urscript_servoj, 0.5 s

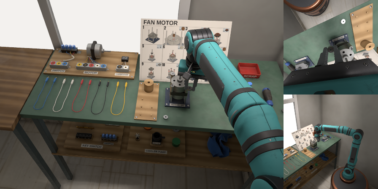R joints -37 -7 105 0 82 23, 478 319 157, 0 0 -100, -25 97 0, 20. Camera -212 151 882, 58 33 -75, 49 -87 -1
servoj([-0.6529, -0.1198, 1.8336, 0.0005, 1.4261, 0.3983])
rq_move(209)

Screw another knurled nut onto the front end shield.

servoj([-0.6448, -0.0523, 1.7698, -0.0001, 1.4243, 0.1355])
rq_move(255)
